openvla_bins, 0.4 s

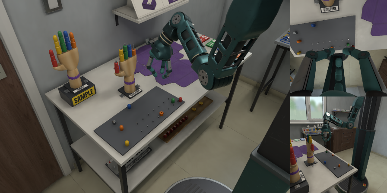R 68 -103 1020, 0 75 66, 99 -11 12, 26, tips 0 -22 152, 19 11 153, -18 11 152. Base. Camera 790, -1 -75 -66

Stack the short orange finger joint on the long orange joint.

132 199 134 128 102 105 45 128 128 128 128 128 128 128 128 128 128 128 128
